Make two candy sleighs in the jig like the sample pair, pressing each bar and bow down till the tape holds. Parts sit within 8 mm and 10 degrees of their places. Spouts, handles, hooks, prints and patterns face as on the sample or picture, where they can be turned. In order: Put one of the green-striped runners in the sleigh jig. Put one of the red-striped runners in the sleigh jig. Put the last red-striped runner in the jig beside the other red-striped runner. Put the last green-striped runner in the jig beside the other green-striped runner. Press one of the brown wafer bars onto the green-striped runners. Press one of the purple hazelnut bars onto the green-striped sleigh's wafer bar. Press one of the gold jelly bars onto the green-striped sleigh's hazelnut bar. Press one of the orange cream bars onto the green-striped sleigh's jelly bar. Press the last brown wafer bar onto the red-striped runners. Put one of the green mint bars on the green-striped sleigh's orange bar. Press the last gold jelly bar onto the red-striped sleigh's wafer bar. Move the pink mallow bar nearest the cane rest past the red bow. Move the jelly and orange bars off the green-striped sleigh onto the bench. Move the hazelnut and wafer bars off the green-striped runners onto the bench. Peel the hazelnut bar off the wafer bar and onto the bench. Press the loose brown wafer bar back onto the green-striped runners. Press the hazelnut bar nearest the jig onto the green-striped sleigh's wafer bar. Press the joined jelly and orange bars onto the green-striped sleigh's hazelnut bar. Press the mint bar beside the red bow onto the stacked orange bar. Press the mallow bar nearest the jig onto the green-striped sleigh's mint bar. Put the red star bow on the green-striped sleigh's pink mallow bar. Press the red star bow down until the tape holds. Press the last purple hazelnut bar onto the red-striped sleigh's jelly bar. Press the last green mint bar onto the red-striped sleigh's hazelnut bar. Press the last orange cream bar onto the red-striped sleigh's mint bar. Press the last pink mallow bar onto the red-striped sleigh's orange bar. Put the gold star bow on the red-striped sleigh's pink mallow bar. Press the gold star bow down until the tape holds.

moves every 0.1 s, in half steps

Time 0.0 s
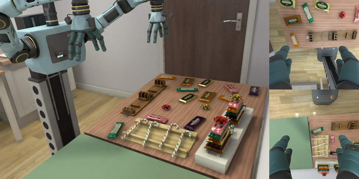C524 R454546454500600500558500581112t519434631i519566631m481566631r481434631e379506456 L528558549500600500442500419112t519566631i519434631m481434631r481566631e488516613

R498500501 L498498501
B504500501
B513501503
R499500498 L499500498 B525502507
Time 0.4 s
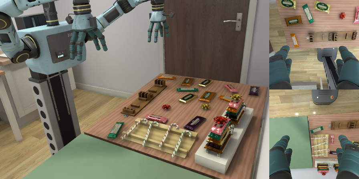C524 R456546454500600500558500581112t519434631i519566631m481566631r481434631e381506455 L529558549500600500442500419112t519566631i519434631m481434631r481566631e489516612

B536503510
B544504512
B548505513
B548505513
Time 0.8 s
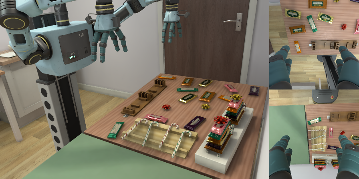C524 R479547446500600500555500584112t519434631i519566631m481566631r481434631e400506446 L548559544500600500445500416112t519566631i519434631m481434631r481566631e503516607

B543504511
B535503509
B524502506
B511501503
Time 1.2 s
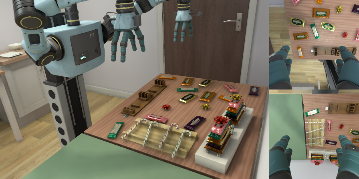C524 R493547441499600500553500585112t519434631i519566631m481566631r481434631e416505439 L560558541500600500447500415112t519566631i519434631m481434631r481566631e514516603

hold
hold
hold
hold
